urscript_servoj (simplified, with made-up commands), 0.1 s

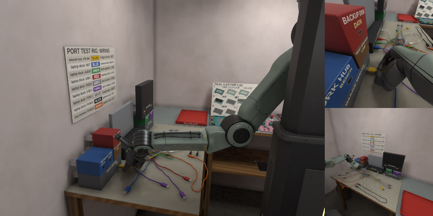R joints -105 28 61 -40 -78 126, 48 669 16, -4 50 -86, 99 -9 -10, 0, tips 22 45 129, 25 64 131, 8 54 77, -14 52 68. Torso joints 685. Base. Camera -743 310 545, 94 23 -27, 24 -97 1
servoj([-1.8322, 0.4968, 1.0574, -0.7016, -1.3694, 2.2067])
rq_move(255)
set_thumb([0.022, 0.045, 0.129])
set_index([0.025, 0.064, 0.131])
set_middle([0.008, 0.054, 0.077])
set_ring([-0.014, 0.052, 0.068])
set_torso([0.685])
set_base([0.000, 0.000, 0.0000])

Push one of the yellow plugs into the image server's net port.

servoj([-1.8298, 0.5156, 1.0247, -0.7027, -1.3589, 2.2125])
set_thumb([0.023, 0.050, 0.127])
set_index([0.026, 0.060, 0.129])
set_middle([0.008, 0.054, 0.076])
